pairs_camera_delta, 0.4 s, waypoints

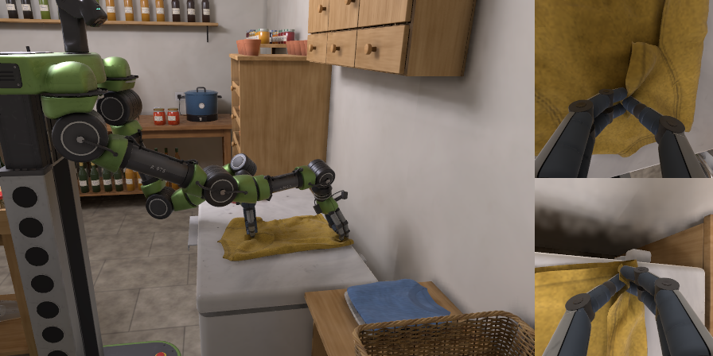R 255 193 1312, 46 89 2, 27 -12 -95, 0, tips 0 -5 146, 12 4 147, -12 7 147. L -52 186 1320, 12 99 10, 8 9 -99, 0, tips 0 7 145, 12 -4 147, -12 -4 147. Base. Camera 1484, 1 -95 -32

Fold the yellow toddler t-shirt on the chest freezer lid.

R: position x=-1 y=+0 z=+1 grip=+2 thumb thumb_x=+0 thumb_y=-12 thumb_z=-1 index index_x=+0 index_y=+14 index_z=+0 middle middle_x=+0 middle_y=+11 middle_z=-1 | L: position x=+0 y=+0 z=+1 rotation rx=+0.0 ry=-0.2 rz=+0.0 grip=+3 thumb thumb_x=+0 thumb_y=+11 thumb_z=-1 index index_x=+0 index_y=-13 index_z=-1 middle middle_x=+0 middle_y=-14 middle_z=-1 | base forward=+0 left=+0 turn_left=+0.0
